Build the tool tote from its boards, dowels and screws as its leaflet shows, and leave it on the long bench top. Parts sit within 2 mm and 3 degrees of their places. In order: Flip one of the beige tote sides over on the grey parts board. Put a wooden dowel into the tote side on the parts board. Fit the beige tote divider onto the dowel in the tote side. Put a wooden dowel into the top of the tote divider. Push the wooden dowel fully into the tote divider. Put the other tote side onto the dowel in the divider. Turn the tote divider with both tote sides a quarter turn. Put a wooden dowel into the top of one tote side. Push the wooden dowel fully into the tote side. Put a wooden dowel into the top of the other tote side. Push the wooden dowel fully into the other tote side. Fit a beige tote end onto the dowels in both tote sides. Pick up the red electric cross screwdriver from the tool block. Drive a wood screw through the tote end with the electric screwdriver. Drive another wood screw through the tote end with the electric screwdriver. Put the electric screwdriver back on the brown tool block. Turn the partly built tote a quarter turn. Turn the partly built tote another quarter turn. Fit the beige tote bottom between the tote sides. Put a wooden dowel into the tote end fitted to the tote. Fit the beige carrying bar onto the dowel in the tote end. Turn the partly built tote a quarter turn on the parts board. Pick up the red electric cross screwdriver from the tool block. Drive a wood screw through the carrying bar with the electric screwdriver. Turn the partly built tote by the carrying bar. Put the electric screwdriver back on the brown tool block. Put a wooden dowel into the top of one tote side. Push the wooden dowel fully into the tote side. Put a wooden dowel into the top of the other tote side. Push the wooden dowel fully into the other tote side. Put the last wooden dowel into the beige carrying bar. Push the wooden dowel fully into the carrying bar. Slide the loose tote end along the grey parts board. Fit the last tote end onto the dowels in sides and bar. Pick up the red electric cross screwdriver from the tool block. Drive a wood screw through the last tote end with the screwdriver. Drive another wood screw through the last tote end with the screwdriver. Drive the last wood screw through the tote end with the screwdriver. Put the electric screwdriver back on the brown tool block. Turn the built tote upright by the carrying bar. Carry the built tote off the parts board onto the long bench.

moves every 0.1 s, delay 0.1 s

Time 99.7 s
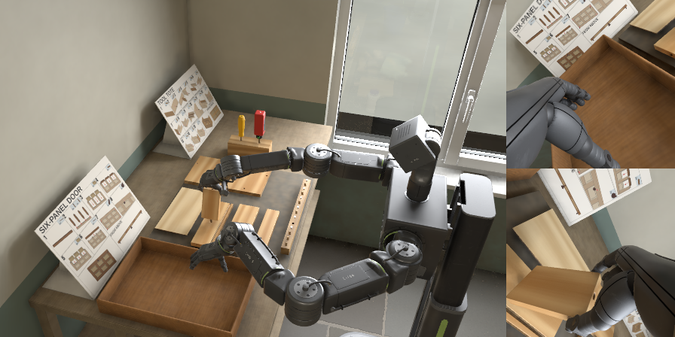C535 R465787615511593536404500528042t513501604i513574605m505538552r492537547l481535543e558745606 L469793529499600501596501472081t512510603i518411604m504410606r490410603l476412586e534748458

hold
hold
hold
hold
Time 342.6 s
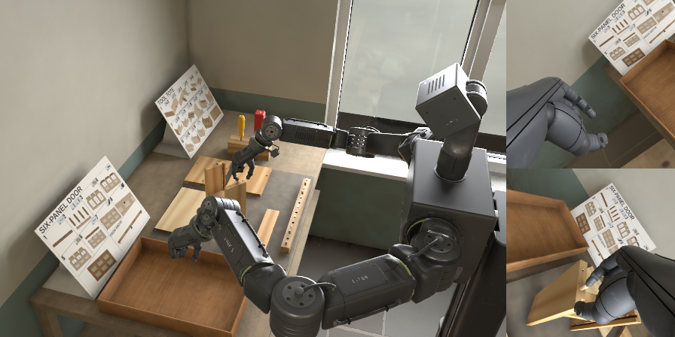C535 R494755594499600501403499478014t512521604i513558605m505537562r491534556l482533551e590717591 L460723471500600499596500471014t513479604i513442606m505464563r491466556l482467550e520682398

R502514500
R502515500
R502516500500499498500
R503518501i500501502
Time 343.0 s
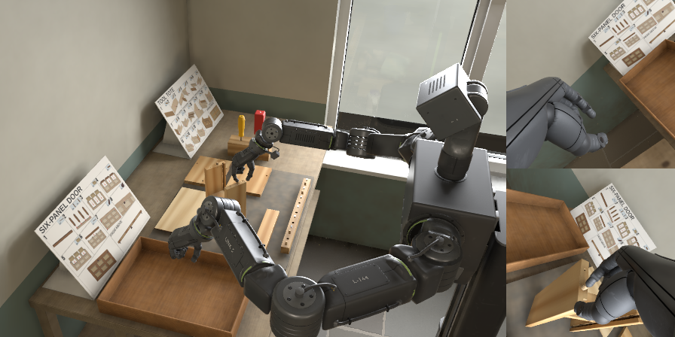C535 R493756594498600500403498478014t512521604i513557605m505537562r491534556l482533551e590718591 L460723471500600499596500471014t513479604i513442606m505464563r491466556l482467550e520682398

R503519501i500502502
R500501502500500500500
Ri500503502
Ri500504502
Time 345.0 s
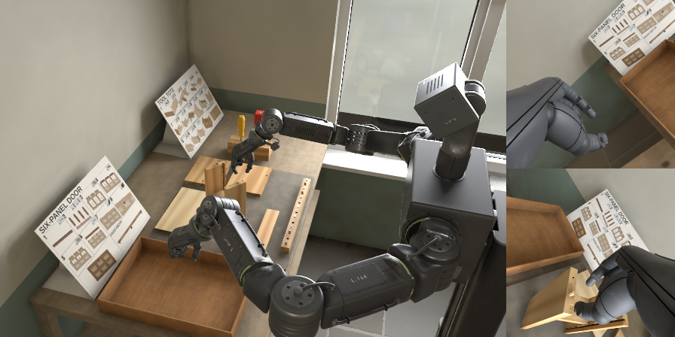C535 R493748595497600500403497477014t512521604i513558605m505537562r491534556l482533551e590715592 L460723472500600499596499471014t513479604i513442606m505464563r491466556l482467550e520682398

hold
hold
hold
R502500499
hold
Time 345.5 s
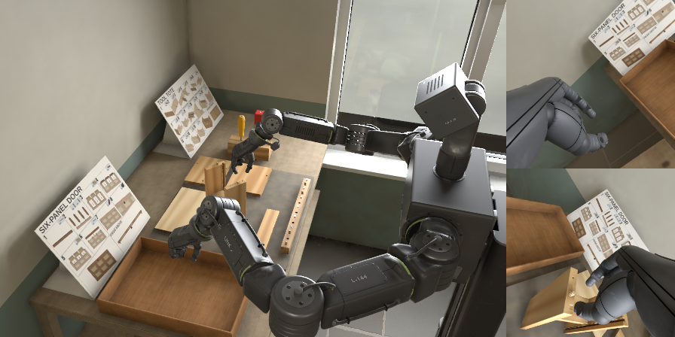C535 R493748595497600500403497477014t512521604i513558605m505537562r491534556l482533551e590715592 L460723471500600499596499471014t513479604i513442606m505464563r491466556l482467550e520682398

hold
hold
hold
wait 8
B501497500
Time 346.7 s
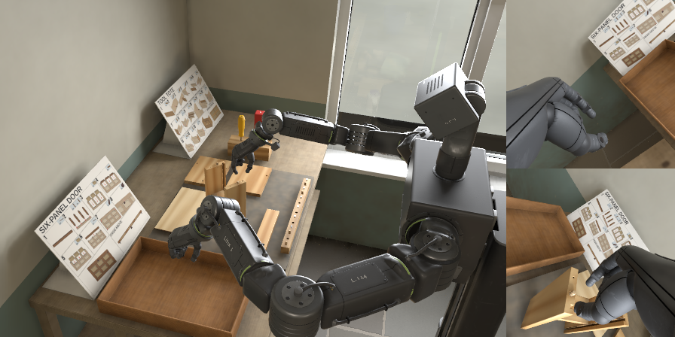C535 R493748595497600500403497477014t512521604i513558605m505537562r491534556l482533551e590715592 L460723471500600499596499471014t513479604i513442606m505464563r491466556l482467550e520682398

B503491500
B507482500
B510473500
R501501505 B513465500
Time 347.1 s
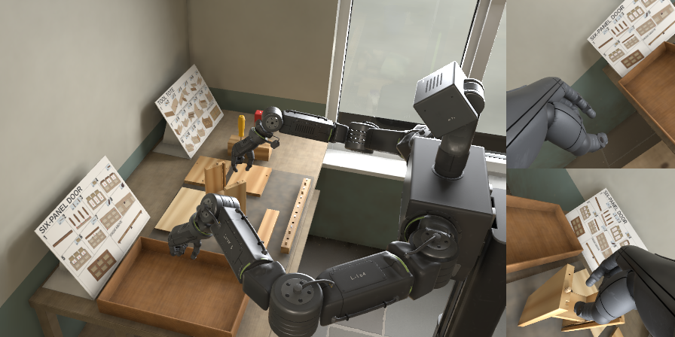C535 R493748598497600501403497477014t512521604i513558605m505537562r491534556l482533551e590715596 L460723475500600500596500471014t513479604i513442606m505464563r491466556l482467550e520682402

B515458500
B517452500
B519446500
B522441501
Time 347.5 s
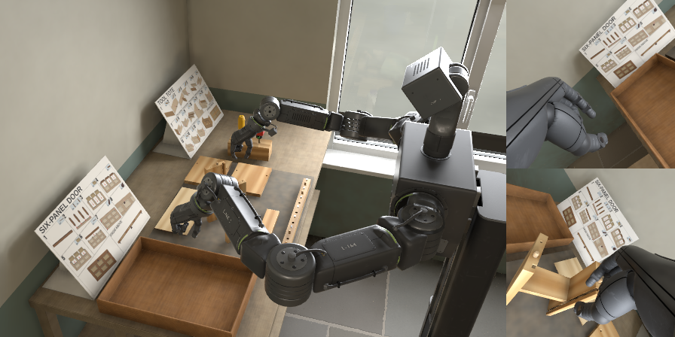C535 R492748618497600500403497477014t512521604i513558605m505537562r491534556l482533551e589715613 L459723495500600499596499471014t513479604i513442606m505464563r491466556l482467550e519682419

B523437501
B524434500
B524432500
B525431500
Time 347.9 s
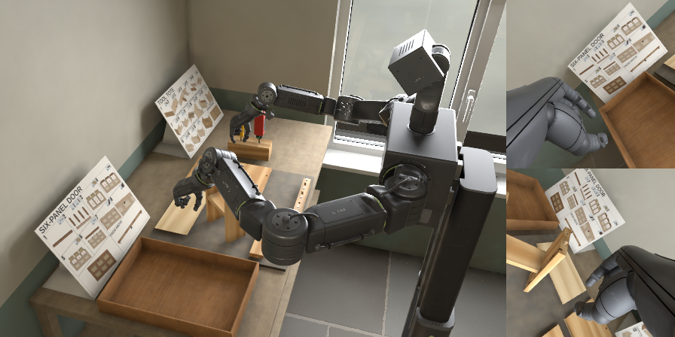C535 R490748646497600500403497477014t512521604i513558605m505537562r491534556l482533551e587715640 L457723523500600499596499471014t513479604i513442606m505464563r491466556l482467550e518682446

B525432500
B525433500
B524435500
B522438500
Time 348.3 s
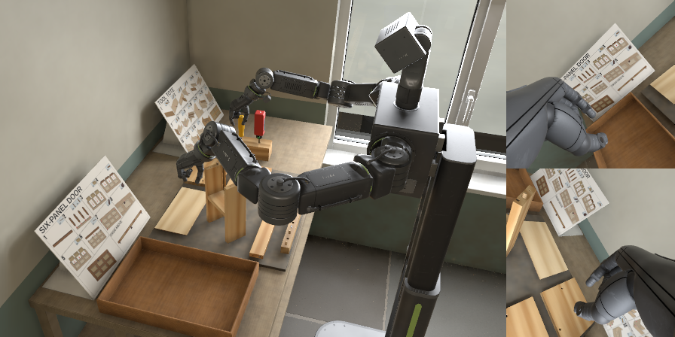C535 R489748676497600500403497477014t512521604i513558605m505537562r491534556l482533551e586715670 L456723553500600499596499471014t513479604i513442606m505464563r491466556l482467550e516682476

B521443500
B519448501
B517455500
B514461500
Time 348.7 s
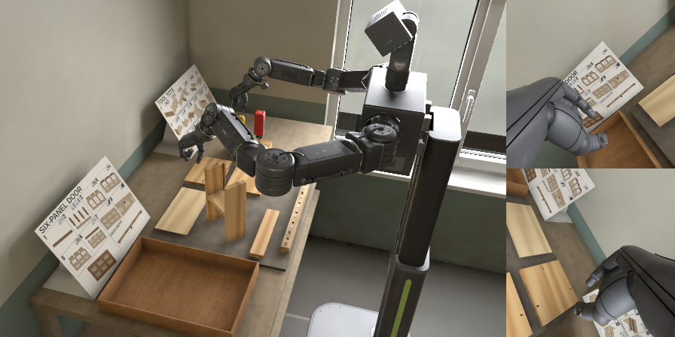C535 R487748701497600500403497477014t512521604i513558605m505537562r491534556l482533551e584715696 L455723578500600499596499471014t513479604i513442606m505464563r491466556l482467550e515682501

B511469500
B508476501
B505485500
hold
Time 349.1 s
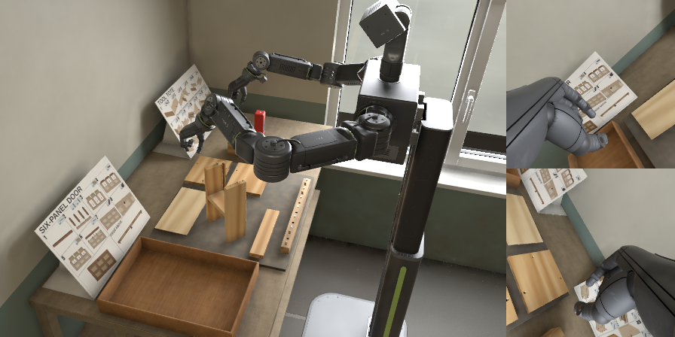C535 R486748713497600500403497477014t512521604i513558605m505537562r491534556l482533551e583715710 L454723590500600499596499471014t513479604i513442606m505464563r491466556l482467550e514682515

hold
hold
hold
hold
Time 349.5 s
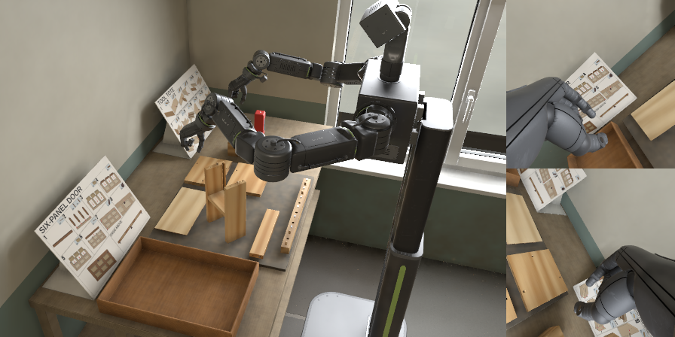C535 R487748713497600500403497477014t512521604i513558605m505537562r491534556l482533551e583715712 L454723590500600499596500471014t513479604i513442606m505464563r491466556l482467550e514682517

hold
hold
hold
hold
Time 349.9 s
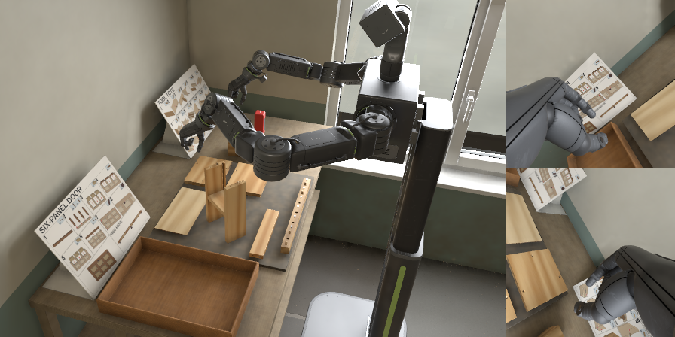C535 R486748714497600500403497477014t512521604i513558605m505537562r491534556l482533551e583715712 L454723591500600499596499471014t513479604i513442606m505464563r491466556l482467550e514682517

hold
hold
hold
R504499499499502500500t500495500i500505500 L505499506501500500500t500503500i500497499
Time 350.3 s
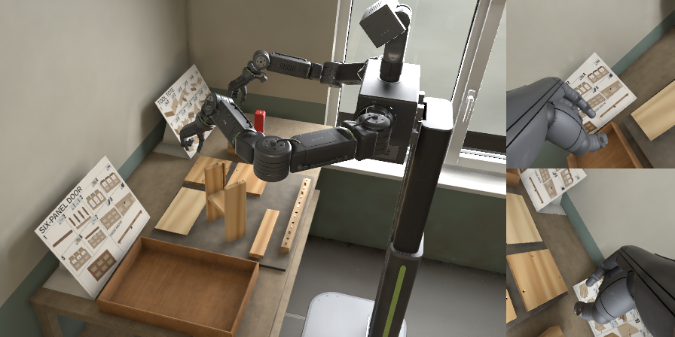C535 R486748714497600500403497477014t512521604i513558605m505537562r491534556l482533551e583715712 L454723590500600499596499471014t513479604i513442606m505464563r491466556l482467550e514682517

R508499498497504500500t500490500i500510500 L509499513502500500500t500509500i500491499
R514499496494508500500t500485500i500515500 L517499525504500499500t500514500i500486500
R519499494491512500500i500511500 L524499535506500498500t500512500i500488500
R524500493489516499500 L530499546508500498500t500508500i500493500
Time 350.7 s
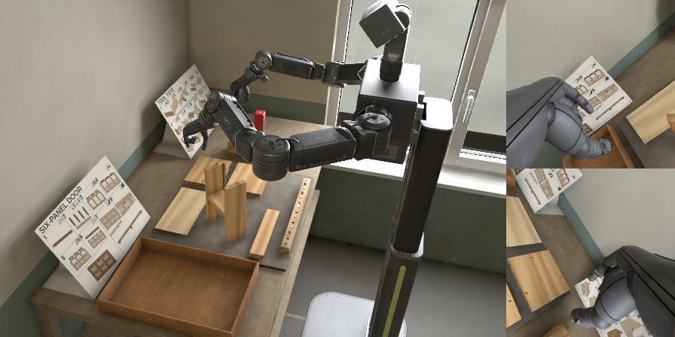C535 R489748713497600496402496483032t512509604i513570605m505537562r491534556l482533551e586716713 L457723596501600502596500471030t513490604i513431605m505464563r491466556l482467550e513682519

R527500492487518499500 L533499552508500498500e490502527
R528499492487518499500 L535500555509499498500e490500530
R528501492486518499500e519502506 L535500555509499497500e491493532
R525507492488516499500e528503505 L535499554510499497500e492494534
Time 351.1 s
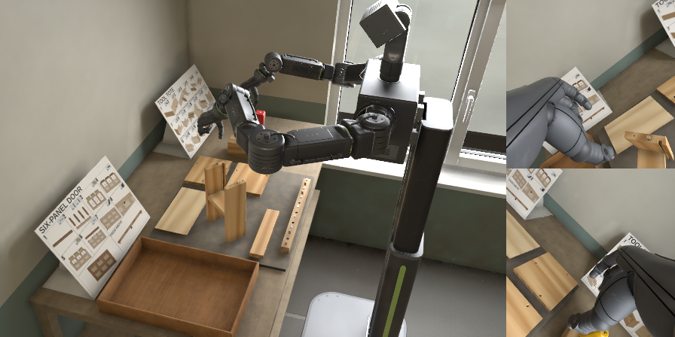C535 R498748710496598483400496504038t512505604i513573605m505537562r491534556l482533551e596718715 L468723614504599512596500472037t513495604i513427605m505464563r491466556l482467550e510683527

R522517493489514500500 L535499554509500497500e492499536
R517532494492511500500 L535501553509500498500e493505537
R512545496494508500500 L533503551509500498500e495507537
R508557497 L529513545508500498500
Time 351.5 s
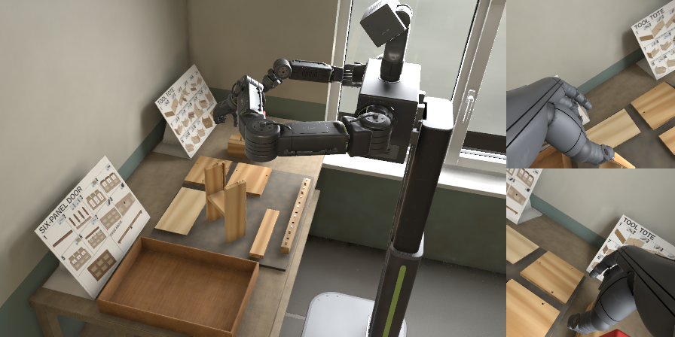C535 R504755707492596472402498521038t512505604i513574605m505537562r491534556l482533551e605719717 L480723633507597522596500472038t513495604i513427605m505464563r491466556l482467550e508682539

R505563497498503499500 L523524536507500498500
R504565498499502500500 L516539524505500499500
R504566497499502500500 L511551514
R505566497499502500500 L507559508502500500500
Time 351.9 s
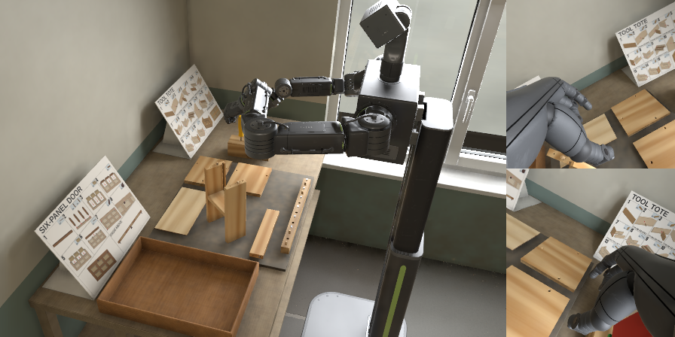C535 R506777707491595469403499525038t512505604i513574605m505537562r491534556l482533551e607727713 L488733646509595529596500472038t513495604i513427605m505464563r491466556l482467550e507688549

R504565498499502500500 L506563505
R504562499499502500500 L505565505502500500500
R503557499500502500500 L505565505
R502548498 L505566504
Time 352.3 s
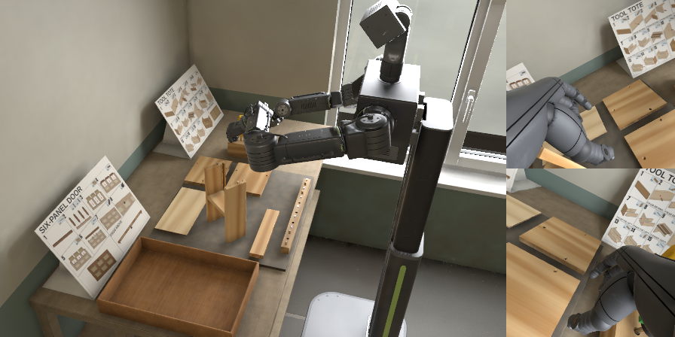C535 R507797707491594467403500526038t512505604i513574605m505537562r491534556l482533551e605735706 L489752648509595530596500472038t513495604i513427605m505464563r491466556l482467550e509701552

R502538498 L505565504501500500500e514535513
R501527498 L505565504e516533515
R501517499 L504565504501500500500e518532517
R501509499 L504565504e520534518
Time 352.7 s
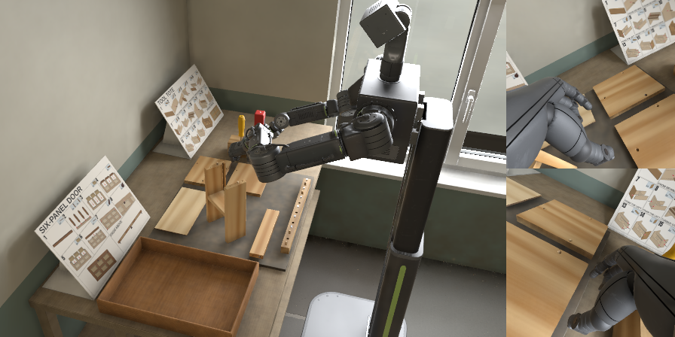C535 R507812706491594467404500527038t512505604i513574605m505537562r491534556l482533551e600740700 L491774650509595531596500472038t513495604i513427605m505464563r491466556l482467550e514713556

L504564504502499500500e522534520
L504561504e523531522
L503556502e524527523
L502547501
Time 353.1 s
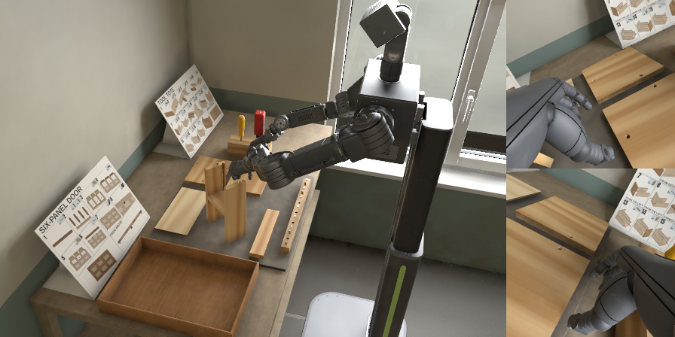C535 R507814707491594468404500527038t512505604i513574605m505537562r491534556l482533551e599740698 L492799653510594533596499472038t513495604i513427605m505464563r491466556l482467550e521725563

L502537500
L501526499
L500517498
L500508498
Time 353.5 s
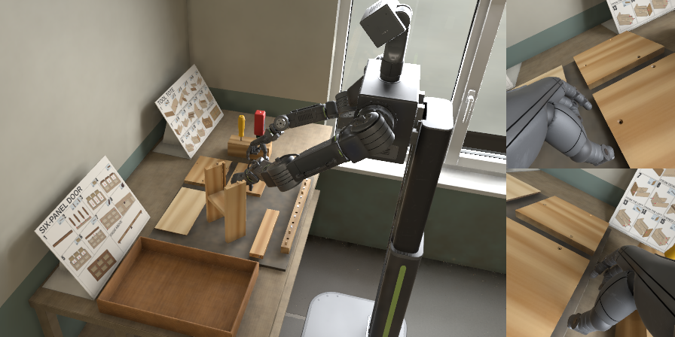C535 R507814707491594468404500527038t512505604i513574605m505537562r491534556l482533551e599740698 L493812653510594533596500472038t513495604i513427605m505464563r491466556l482467550e528732569

hold
L501500499
hold
hold
R501502499 L500502499
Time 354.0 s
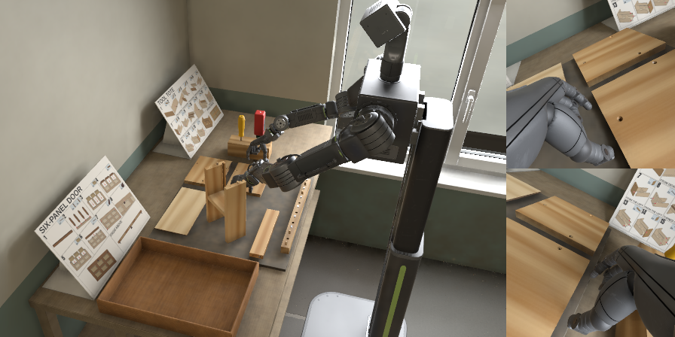C535 R507814707491594468404500527038t512505604i513574605m505537562r491534556l482533551e599740698 L493814653509594533596500473038t513495604i513427605m505464563r491466556l482467550e530733571

R501506499 L500506499
R501511498 L500511500500501500500
R500513496500501500500 L500514501
R499513493 L501513504
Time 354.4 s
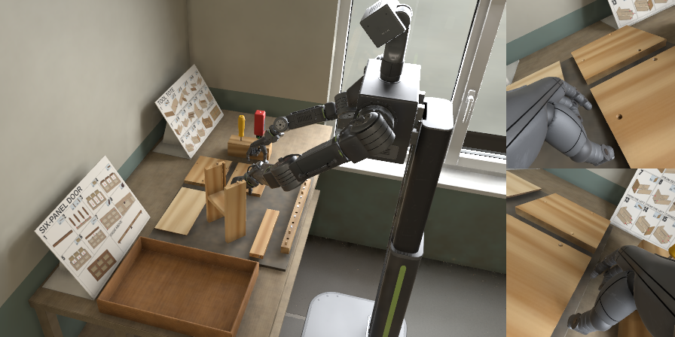C535 R507817706491594467404500527038t512505604i513574605m505537562r491534556l482533551e598741697 L492817653510594533596500472038t513495604i513427605m505464563r491466556l482467550e531734572

R498510491 L503511507
R498505488500500500500 L504506509e517504520
R498501488 L505502510e515504518
R498500488 L505499508e512503514
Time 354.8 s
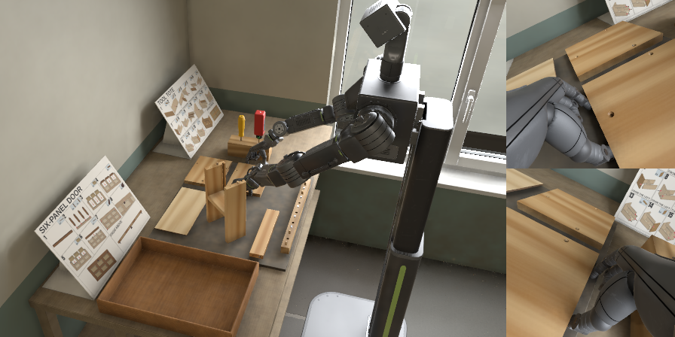C535 R507820704491594468404500528038t511505604i512574605m505537562r491534556l482533551e595742694 L493820656510594533596500472038t512495604i512427605m505464563r491466556l482467550e536735579

R498500489t503500500 L505499508e510501513
Ri503499501
Rt506500501i504498501 Lt505499501i503500501
Rt507499501 Lt506499501i504500501
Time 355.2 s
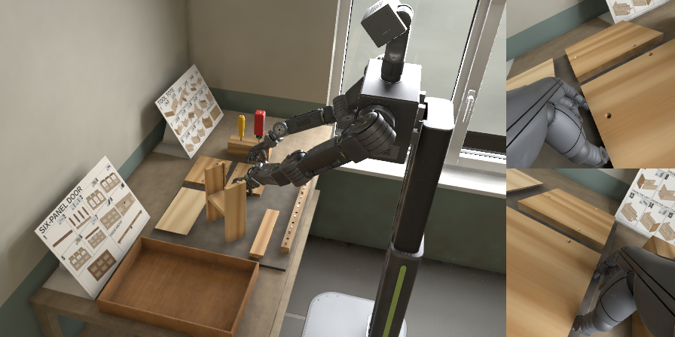C535 R507820703491594468404500529038t508506604i510575605m505537562r491534556l482533551e595742694 L493820657509594532596500473038t509496604i510426605m505464563r491466556l482467550e539736581

Rt508499501i505498501 Lt507499501
Ri505497501 Lt508499501i505500501
R498500490t510499501i506497501 Lt506499501i504501501m500500499r500500499
R498497490t506500501i504498501l500500499 L505497505t505499500i503501500
R498493490t505500500i503498500m500500499r500500499 L505493505
R499485490 L505485506m500500499l501500499
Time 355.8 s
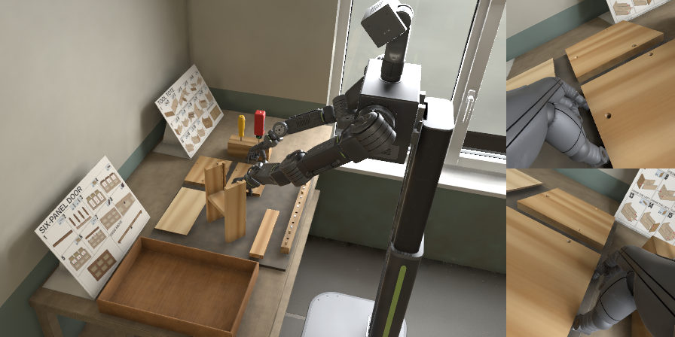C535 R507820704491594469404500529038t509505604i510575605m505537562r491534556l482533551e595742694 L493820657509594532596499473038t508496604i510426605m505464562r491466555l482467550e539736581

R499475491t504500500r500500499l501500499 L505474506
R500464491 L506462505
R500455491 L506452505
R500447491e515484521 L506445505t505499501i503503501r500500499e474483476
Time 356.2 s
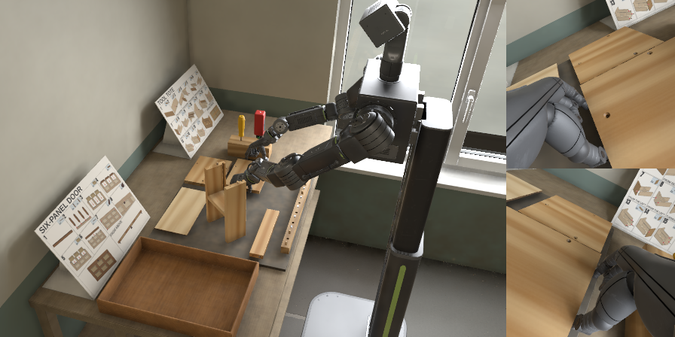C535 R506814703491594469405500530037t508506604i510576604m505537561r491534555l482533549e600741698 L492814657509594532597500474038t507494604i510425605m505464561r491467555l482467549e534735575

R500442491t505500500 L505440505e474479479
R499439491 L505437505e475476483
R499437491 L505436505e478476486
R500436491 L505435505e480475489
